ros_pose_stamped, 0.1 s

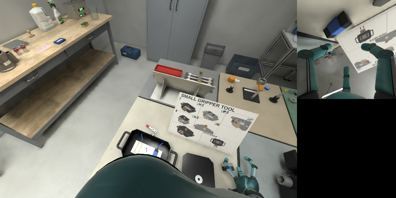R 138 -518 81, 83 -41 -38, 52 31 79, 87, tips 0 -52 152, 45 26 152, -45 26 152. Base. Head -12 52. Camera 103 -16 824, 60 -13 -79, -21 -98 0
pose: {position: {x: 0.1381, y: -0.5180, z: 0.0811}, orientation: {x: 0.564, y: 0.610, z: 0.157, w: 0.535}}
gripper: {position: 0.0874}
thumb: {thumb_x: 0.0000, thumb_y: -0.0521, thumb_z: 0.1525}
index: {index_x: 0.0450, index_y: 0.0260, index_z: 0.1525}
middle: {middle_x: -0.0449, middle_y: 0.0259, middle_z: 0.1523}
base: {forward: 0.0000, left: 0.0000, turn_left: 0.000}
head: {pan: -0.210, tilt: 0.907}

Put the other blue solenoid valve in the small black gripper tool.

pose: {position: {x: 0.1414, y: -0.5013, z: 0.0755}, orientation: {x: 0.454, y: 0.734, z: 0.140, w: 0.486}}
gripper: {position: 0.0879}
thumb: {thumb_x: 0.0000, thumb_y: -0.0523, thumb_z: 0.1525}
index: {index_x: 0.0452, index_y: 0.0262, index_z: 0.1525}
middle: {middle_x: -0.0454, middle_y: 0.0257, middle_z: 0.1523}
head: {pan: -0.213, tilt: 0.909}
